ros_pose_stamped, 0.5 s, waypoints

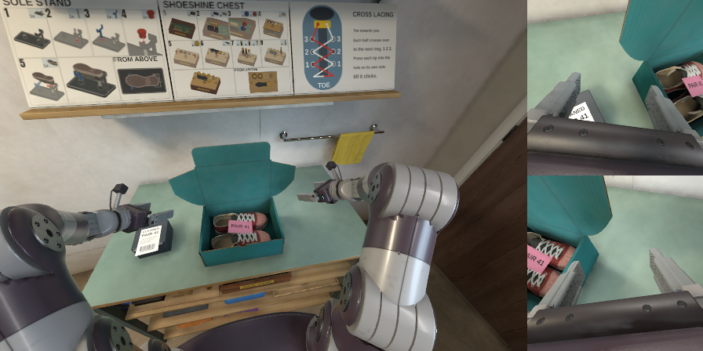R 498 -288 207, 68 39 -62, 49 -87 -1, 94. L 499 284 210, 69 -39 -62, -49 -87 0, 94. Base. Camera 25 -15 713, 76 -14 -64, -18 -98 0
right_pose: {position: {x: 0.4979, y: -0.2882, z: 0.2075}, orientation: {x: -0.869, y: -0.228, z: -0.423, w: 0.115}}
right_gripper: {position: 0.0937}
left_pose: {position: {x: 0.4994, y: 0.2835, z: 0.2096}, orientation: {x: 0.870, y: -0.226, z: 0.424, w: 0.112}}
left_gripper: {position: 0.0940}
base: {forward: 0.0000, left: 0.0000, turn_left: 0.000}

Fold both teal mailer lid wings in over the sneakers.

right_pose: {position: {x: 0.6029, y: -0.3296, z: 0.2403}, orientation: {x: -0.879, y: -0.217, z: -0.411, w: 0.104}}
left_pose: {position: {x: 0.6075, y: 0.3190, z: 0.2432}, orientation: {x: 0.878, y: -0.214, z: 0.412, w: 0.113}}
